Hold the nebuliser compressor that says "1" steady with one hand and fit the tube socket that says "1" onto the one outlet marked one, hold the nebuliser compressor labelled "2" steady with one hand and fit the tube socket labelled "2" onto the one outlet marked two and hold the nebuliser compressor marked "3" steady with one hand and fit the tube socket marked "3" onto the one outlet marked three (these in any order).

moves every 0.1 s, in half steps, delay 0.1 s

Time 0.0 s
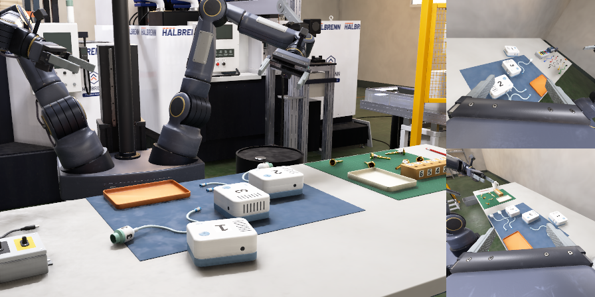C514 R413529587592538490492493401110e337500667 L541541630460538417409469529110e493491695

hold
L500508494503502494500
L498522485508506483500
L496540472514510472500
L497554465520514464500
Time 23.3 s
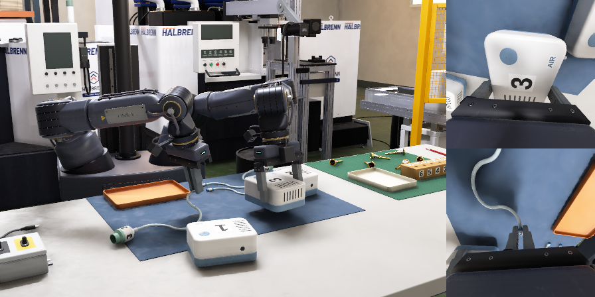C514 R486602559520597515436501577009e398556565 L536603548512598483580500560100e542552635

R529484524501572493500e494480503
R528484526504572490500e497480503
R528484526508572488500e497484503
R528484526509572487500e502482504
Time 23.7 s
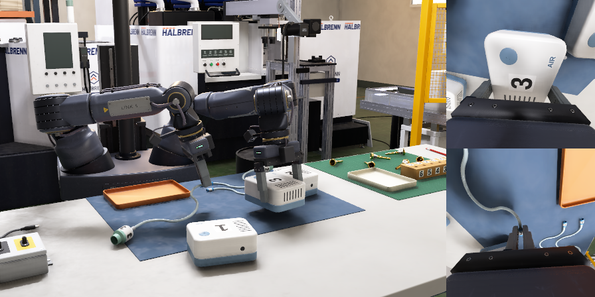C514 R491599563529596505475502597009e397553566 L536603548512598483580500560100e542553635

R529484524509570484500e503480506
R530482527511568483500e505478507
R530482527512568481500e507482507
R529482524515568478500
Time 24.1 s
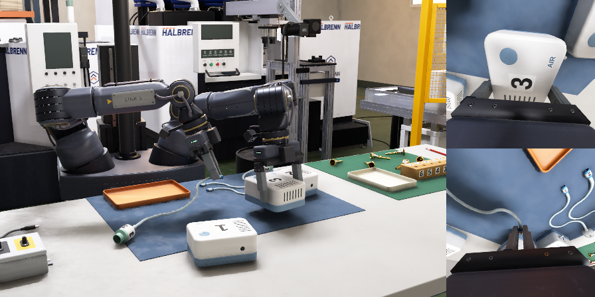C514 R498596569540592493530494595009e397548567 L536603548512598483580501560100e542553635

R529482524516568477500
R527484524519566477500
R528482526521564474500e513486509
R528482526521562471500e515492508 L496492502501498501500
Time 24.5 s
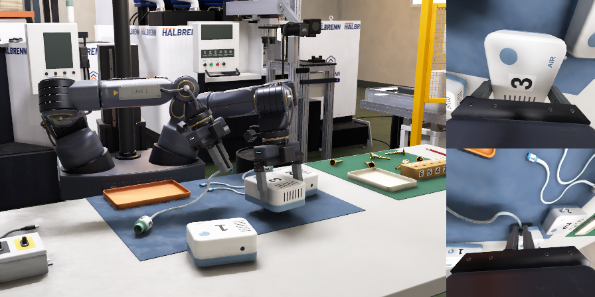C514 R505593574548586483568476569009e400543570 L536603548512598483580501560100e542553635

R528482526523562469500e517494508 L492486503501486501500
R528482526524560468500e522494509 L488478508501470501500
R528482526527560465500e522494509 L481470512503450500500
R527484524525558463500e523496510 L477464514503436500500
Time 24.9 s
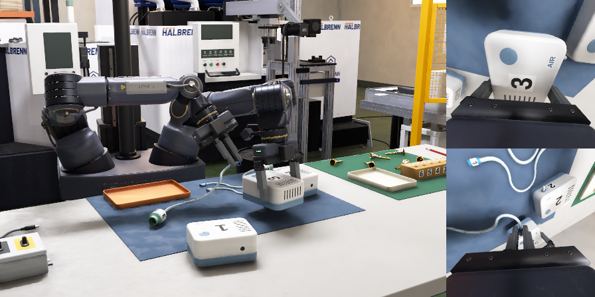C514 R511590578556579474582454535009e403542571 L535602548513598485574501568100e541552634

R523486510527554465500e520506505 L472458515501428499500
R518494495524546468500e513518498 L474458514501430499500
R507500477516528479500 L478464512501442499500
R497508470 L483474509500458497500
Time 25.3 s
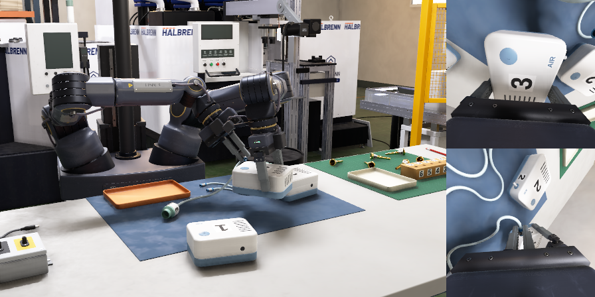C514 R516587579563569465571431491009e406543572 L530594551519598495529499596100e536545629

R493504480 L490484508499478499500
R495502493 L494490503
hold
hold
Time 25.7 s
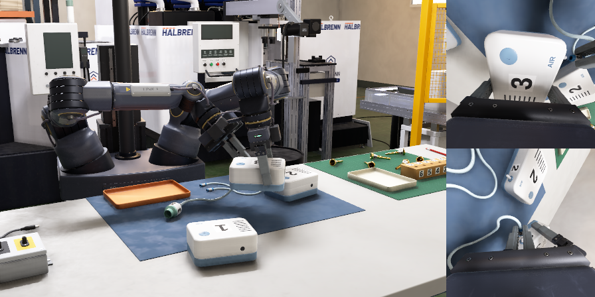C514 R516588576563569465570430489009e405544571 L529592552521598497515500599100e535544629

R497496500501502499500
R497492497503504500500
R495492493
R497496492
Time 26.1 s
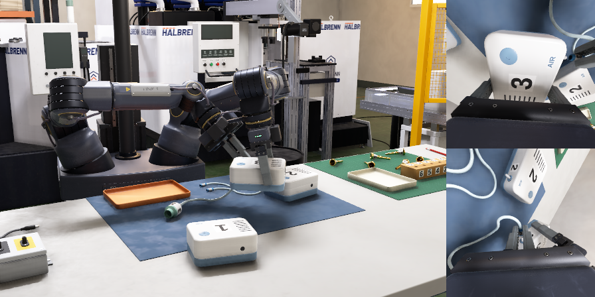C514 R516588575563569464570430487009e405544571 L529592552521598497515500599100e535544629

R497498492
R495500493
R494498495
R495498493 L497496503
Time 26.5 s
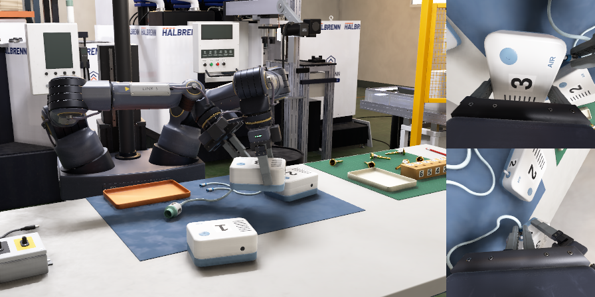C514 R516588573563569464570430487009e404544571 L529592552521598497515500599100e535544629

R494498489499502499500 L499496504501502501500
R494498483499504499500 L499496507503504500500
R492498479497504500500 L499496510
R491498478 L501496511503506500500
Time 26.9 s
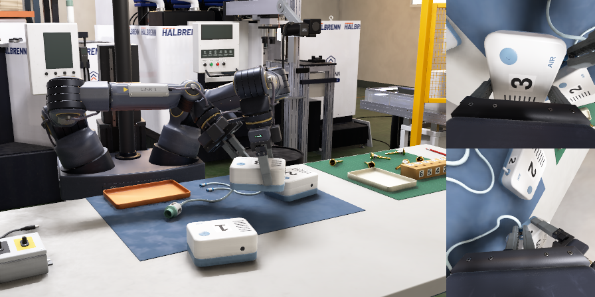C514 R515588572563569465570429487009e403544570 L529592552521598497515500599100e535544629

R490498472496506502500 L502496513
R489498468 L502496513504508498500
R489498471496508502500 L503496514504510498500
R489498468
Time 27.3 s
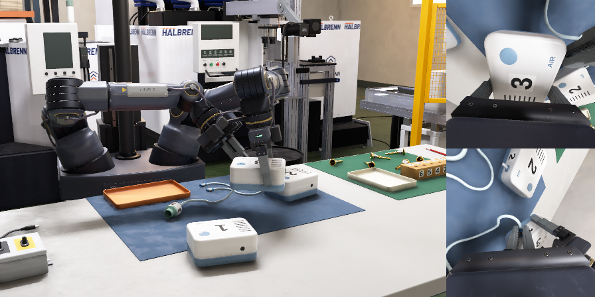C514 R515588570563569465570430487009e403544570 L529592552521598497514500599100e535544629

L504498517
R489498471
R492498479494508500500 L501498514504510498500
R494498489496504499500 L498496509503506500500
